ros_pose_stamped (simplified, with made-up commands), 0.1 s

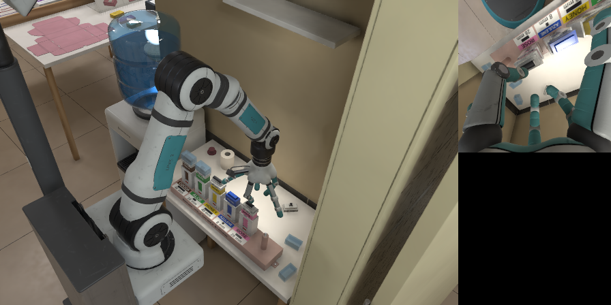R 483 4 203, -3 -2 -100, 99 15 -3, 46, tips 0 -32 146, 112 -36 130, 18 25 146, -18 25 146, -112 -37 129. Base. Camera -191 -551 1185, 51 53 -68, 74 -68 3
pose: {position: {x: 0.4828, y: 0.0040, z: 0.2026}, orientation: {x: -0.650, y: -0.760, z: 0.017, w: 0.006}}
gripper: {position: 0.0462}
thumb: {thumb_x: 0.0000, thumb_y: -0.0315, thumb_z: 0.1463}
index: {index_x: 0.1117, index_y: -0.0364, index_z: 0.1298}
middle: {middle_x: 0.0182, middle_y: 0.0252, middle_z: 0.1463}
ring: {ring_x: -0.0178, ring_y: 0.0251, ring_z: 0.1463}
little: {little_x: -0.1122, little_y: -0.0367, little_z: 0.1294}
base: {forward: 0.0000, left: 0.0000, turn_left: 0.000}

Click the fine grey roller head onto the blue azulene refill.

pose: {position: {x: 0.5352, y: -0.0003, z: 0.1817}, orientation: {x: -0.565, y: -0.825, z: 0.013, w: 0.008}}
gripper: {position: 0.0458}
thumb: {thumb_x: 0.0000, thumb_y: -0.0318, thumb_z: 0.1462}
index: {index_x: 0.1122, index_y: -0.0367, index_z: 0.1294}
middle: {middle_x: 0.0180, middle_y: 0.0249, middle_z: 0.1464}
ring: {ring_x: -0.0178, ring_y: 0.0253, ring_z: 0.1473}
little: {little_x: -0.1123, little_y: -0.0365, little_z: 0.1294}
